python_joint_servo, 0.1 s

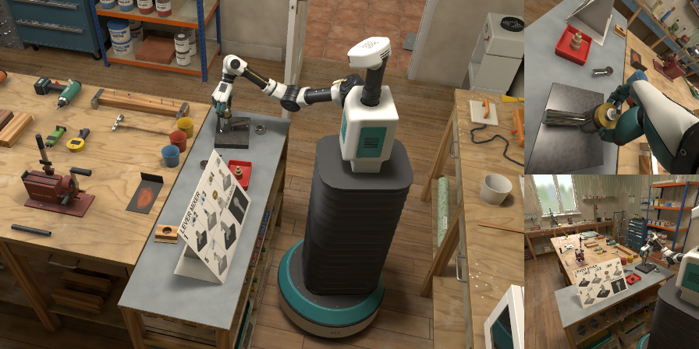R joints 48 30 75 61 -107 -57, 552 -359 139, -1 0 -100, 43 90 -1, 46, tips 15 15 124, 24 77 126, 6 77 125, -10 40 66, -21 39 60. Torso joints 371. Base. Camera 439 1469 1607, -3 -70 -72, -100 1 2
arm.servo_j([0.831, 0.530, 1.308, 1.069, -1.871, -0.998])
arm.gripper.move(0.046)
arm.move_thumb(0.015, 0.015, 0.124)
arm.move_index(0.024, 0.077, 0.126)
arm.move_middle(0.006, 0.077, 0.125)
arm.move_ring(-0.010, 0.040, 0.066)
arm.move_little(-0.021, 0.039, 0.060)
torso.move(0.371)
base.move(0.000, 0.000, 0.000)

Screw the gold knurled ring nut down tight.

arm.servo_j([0.785, 0.548, 1.378, 1.067, -1.819, -0.886])
arm.gripper.move(0.032)
arm.move_thumb(0.016, 0.029, 0.122)
arm.move_index(0.023, 0.070, 0.125)
arm.move_middle(0.006, 0.072, 0.124)
arm.move_ring(-0.010, 0.041, 0.065)
arm.move_little(-0.021, 0.039, 0.059)
